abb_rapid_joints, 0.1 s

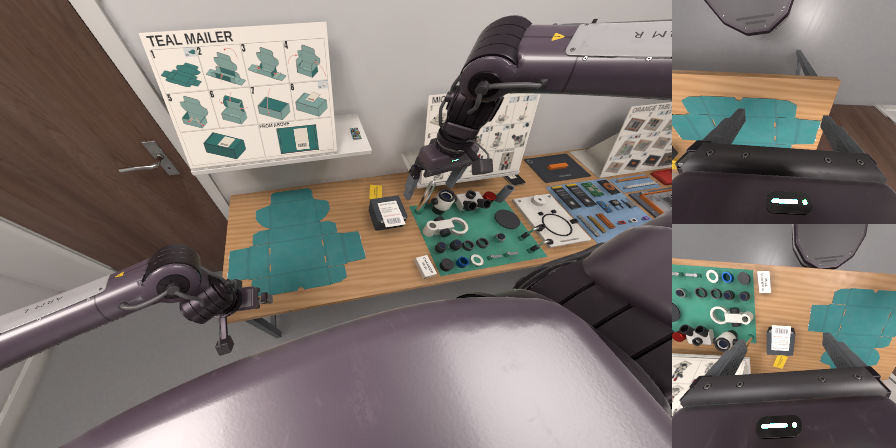R joints -22 118 20 117 -74 21 131, 403 -364 362, 0 0 -100, 0 100 0, 110. L joints 64 52 -93 127 -73 -38 149, 341 152 163, 21 -3 -98, 19 98 1, 110. Torso joints 856. Base. Head -19 57. Camera 121 -23 774, 52 -18 -84, -32 -95 0
T_ROB_R: MoveAbsJ [-21.8,118.5,20.4,117.3,-73.8,21.4,130.8], vmax, fine, tool0;
T_ROB_R: g_MoveTo 110.0;
T_ROB_L: MoveAbsJ [63.6,51.8,-93.2,127.2,-73.4,-38.2,148.7], vmax, fine, tool0;
T_ROB_L: g_MoveTo 110.0;
Set_torso [856.3];
Set_base [0.0,0.0,0.0];
Set_head [-18.8,56.6];

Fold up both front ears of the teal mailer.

T_ROB_L: MoveAbsJ [62.6,52.9,-92.9,127.3,-73.5,-39.0,153.7], vmax, fine, tool0;
